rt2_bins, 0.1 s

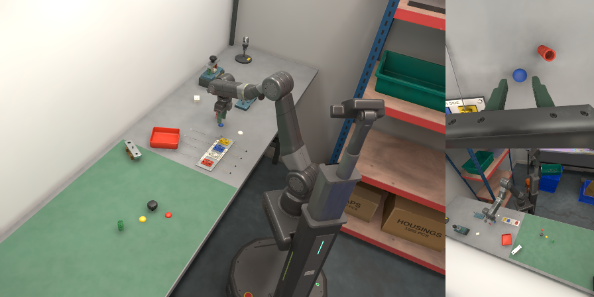R 546 266 42, 1 0 -100, 77 -64 0, 40. Base. Camera -987 702 1228, 72 -22 -66, -22 -97 8

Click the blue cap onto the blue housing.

0 128 128 124 128 128 128 162 128 128 128
